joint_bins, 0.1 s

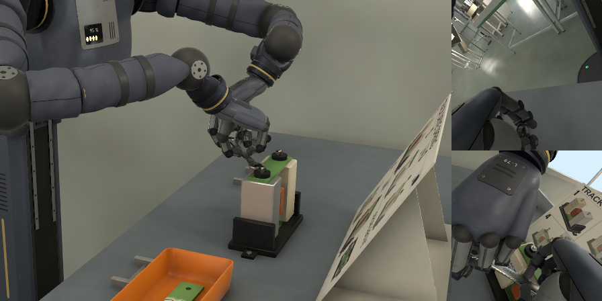R joints 66 44 -75 112 65 -52 23, 508 -55 143, -2 15 -99, 68 72 10, 3, tips 18 33 106, 19 57 109, 6 45 65, -10 41 58, -22 41 53. L joints 75 29 -81 96 109 -73 -74, 441 6 142, 10 -10 -99, 68 73 0, 7, tips 15 -36 124, 23 -57 126, 6 -58 125, -10 -40 66, -22 -39 60. Torso joints 722. Base. Camera 1103 -1195 585, -46 83 -32, 87 50 3

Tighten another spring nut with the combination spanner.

129 131 128 125 144 130 106 0 128 128 128 128 128 128 128 128 128 128 128 128 128 128 128 128 127 126 137 119 139 149 14 128 128 128 128 128 128 128 128 128 128 128 128 128 128 128 128 128 128 128
